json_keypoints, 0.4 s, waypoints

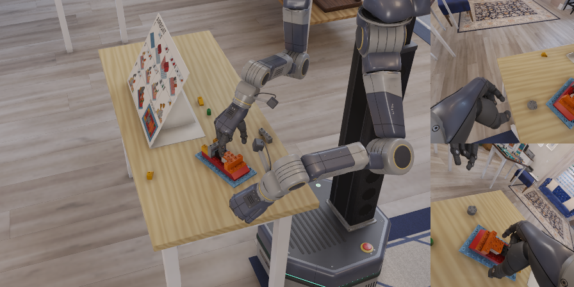R 407 10 76, -3 2 -100, 95 31 -2, 52, tips 15 0 126, 15 90 126, 6 44 74, -10 40 66, -21 39 59. L 478 270 112, -27 -50 -82, -95 0 31, 12, tips 15 -28 124, 15 -66 125, 6 -43 74, -10 -40 66, -21 -39 60. Base. Camera 861 1092 1111, -26 -71 -66, -93 36 -2
{"right": {"points": [411.2, 7.6, 196.3, 373.0, -0.7, 77.3, 441.5, 21.5, 75.6], "thumb": [15.0, -0.5, 125.5], "index": [14.9, 89.7, 125.9], "middle": [6.2, 43.5, 73.9], "ring": [-9.7, 40.3, 65.7], "little": [-21.1, 38.8, 59.3]}, "left": {"points": [510.2, 330.3, 211.2, 462.8, 270.3, 117.4, 493.1, 270.2, 107.5], "thumb": [15.5, -27.7, 124.2], "index": [15.0, -66.0, 125.4], "middle": [6.3, -43.3, 74.2], "ring": [-10.2, -40.1, 65.6], "little": [-21.2, -39.2, 59.5]}, "base": [0.0, 0.0, 0.000]}

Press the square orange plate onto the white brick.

{"right": {"points": [391.3, 4.3, 194.4, 359.2, -4.3, 74.6, 420.7, 15.7, 74.1], "thumb": [15.2, 6.8, 124.6], "index": [14.9, 84.0, 125.6], "ring": [-9.8, 40.7, 66.2], "little": [-21.4, 39.2, 59.4]}, "left": {"points": [510.3, 330.3, 211.1, 462.8, 270.2, 117.4, 493.2, 270.2, 107.4], "thumb": [15.7, -27.9, 124.2], "index": [14.8, -65.6, 125.4], "middle": [6.6, -43.7, 73.8], "ring": [-10.2, -40.1, 65.8], "little": [-21.5, -39.1, 58.9]}, "base": [-0.1, -0.2, 0.000]}
